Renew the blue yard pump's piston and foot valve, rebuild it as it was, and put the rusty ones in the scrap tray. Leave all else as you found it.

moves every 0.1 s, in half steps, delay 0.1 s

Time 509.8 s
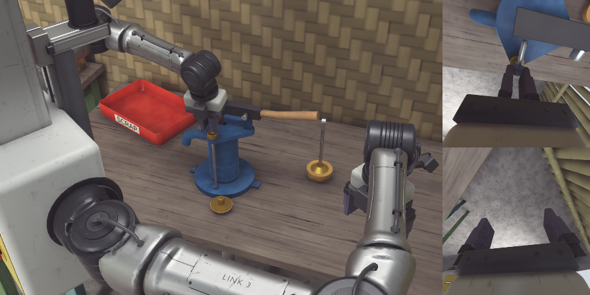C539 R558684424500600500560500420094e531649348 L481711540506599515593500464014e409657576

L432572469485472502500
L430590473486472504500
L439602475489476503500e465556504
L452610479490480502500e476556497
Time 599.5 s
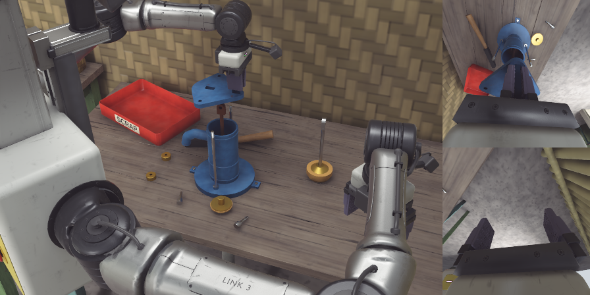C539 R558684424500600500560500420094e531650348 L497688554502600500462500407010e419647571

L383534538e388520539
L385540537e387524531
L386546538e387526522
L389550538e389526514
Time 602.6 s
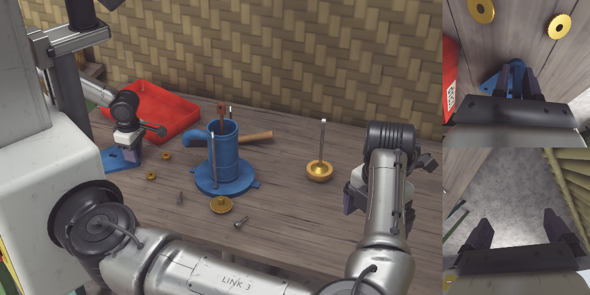C539 R558684424500600500560500420094e531650348 L421763578500600500462500407026e353671577

L500444500
L503422500
L525406493
L551402484500500500514
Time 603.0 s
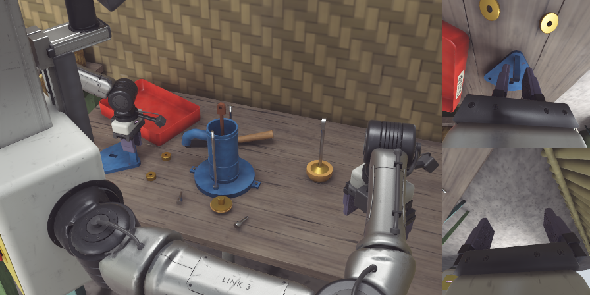C539 R558684424500600500560500420094e531650348 L421752578501600500462500407026e349668576

L575406479e548478516
L589414475e571476520
L595420472
L596424470
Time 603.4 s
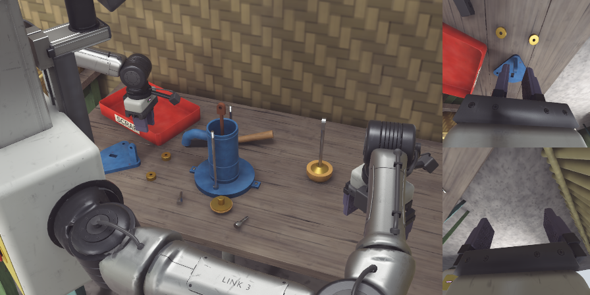C539 R558684424500600500560500420094e531650348 L436731574501600500462500407030e357663579

L597426472
L599426470
L602428470
L602430470
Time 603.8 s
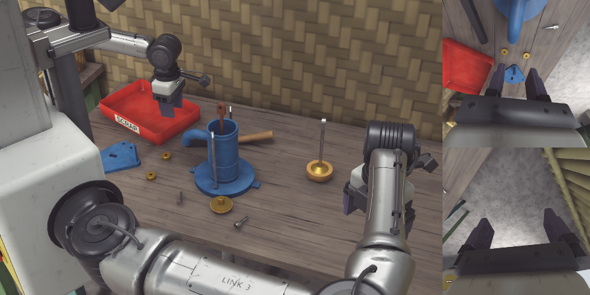C539 R558684424500600500560500420094e531650348 L458714567500600500462500407040e378658581

L602432470e604462485
L599438470
L586464475
L567492479
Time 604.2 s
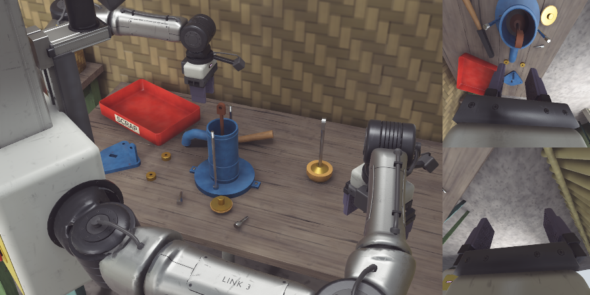C539 R558684424500600500560500420094e531650348 L480700561500600500462500407040e400651578

L538514488
L511524497
L499518501
hold
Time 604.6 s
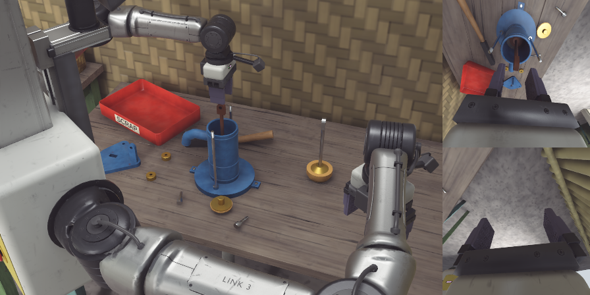C539 R558684424500600500561500420094e531650348 L490701558500600500462500407040e410652576

hold
L500510500500500500487
L500522500
L499538499
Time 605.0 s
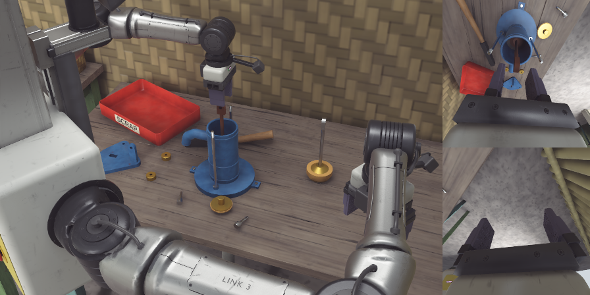C539 R558684424500600500560500420094e531650348 L489702558500600500462500407040e409653576

L500546500
L500540500
L500526500
L500512500
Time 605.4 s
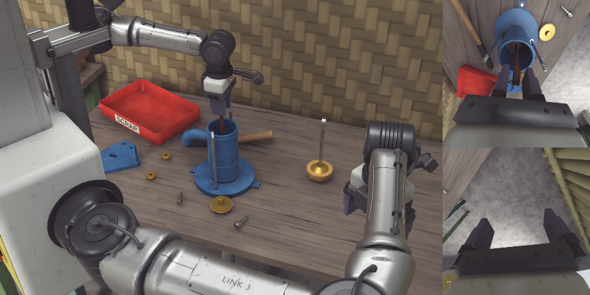C539 R558684424500600500560500420094e531650348 L489711558500600500462500407027e410657576

hold
hold
L500500500500498500473
hold
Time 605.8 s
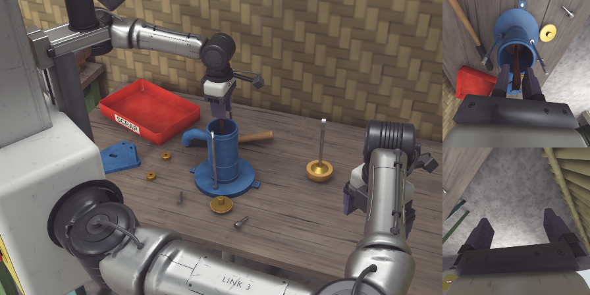C539 R558684424500600500560500420094e531650348 L489712558500600500462500407027e410658576

L500500500500500500500
hold
hold
hold
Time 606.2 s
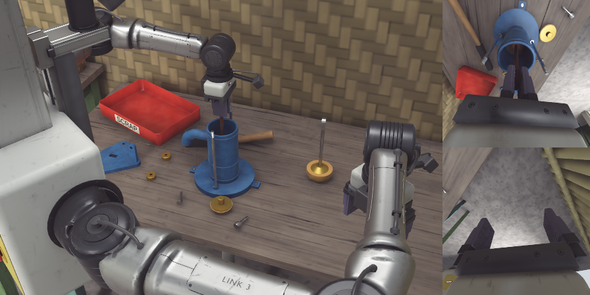C539 R558684424500600500560500420094e531650348 L489712558500600500463500407010e410658576

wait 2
L500488500
L500472500e497478500
L501440501
L500412503
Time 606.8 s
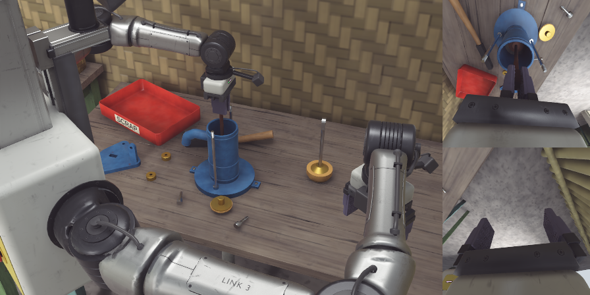C539 R558684424500600500560500420094e531650348 L489709558500600500463500407010e410656576

L501390501
L501378501
L500372503e499438492
L494380510e494440492
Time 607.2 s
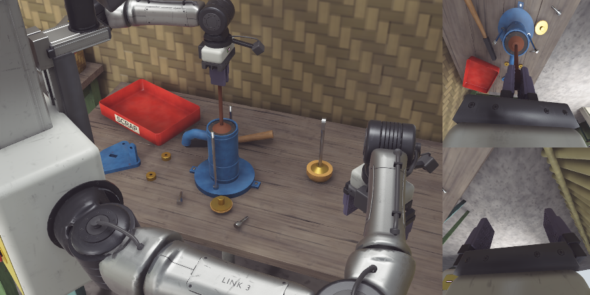C539 R558684424500600500560500420094e531650348 L489685558500600500463500407010e409646575

L464416540e463462505
L433462572e429492520
L417498587e414512525
L416518589e412518521
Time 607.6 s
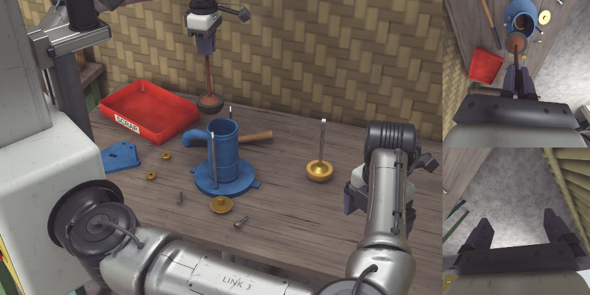C539 R558684424500600500561500420094e531650348 L479671569500600500463500407010e401639576

L419528588
L420532587
L420536587
L419540586
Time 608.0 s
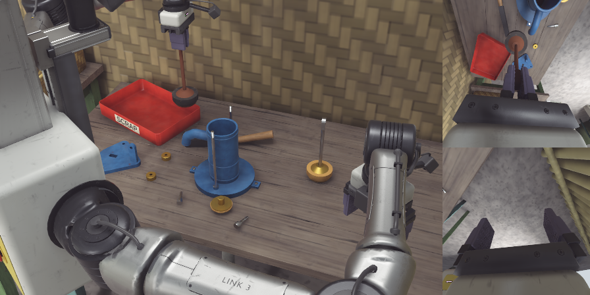C539 R558684424500600500560500420094e531650348 L461678588501600500462500407010e382644580

L419540586e433518500
L421540585
L421540585
L421542585
